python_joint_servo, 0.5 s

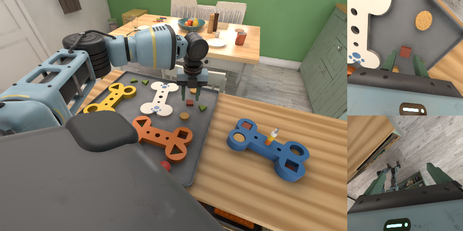R joints 17 132 13 119 129 -73 31, 383 -360 230, 1 0 -100, 0 -100 0, 110. L joints 110 53 -91 83 88 -86 73, 562 376 45, 1 0 -100, 68 -73 1, 44. Torso joints 433. Base. Head 46 46. Camera 156 58 464, 49 50 -72, 72 -70 0
right.servo_j([0.289, 2.305, 0.223, 2.084, 2.245, -1.270, 0.542])
right.gripper.move(0.110)
left.servo_j([1.927, 0.928, -1.585, 1.442, 1.541, -1.499, 1.266])
left.gripper.move(0.044)
torso.move(0.433)
base.move(0.000, 0.000, 0.000)
head.move(0.798, 0.801)

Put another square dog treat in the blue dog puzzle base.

left.servo_j([1.895, 0.924, -1.588, 1.434, 1.525, -1.467, 1.264])
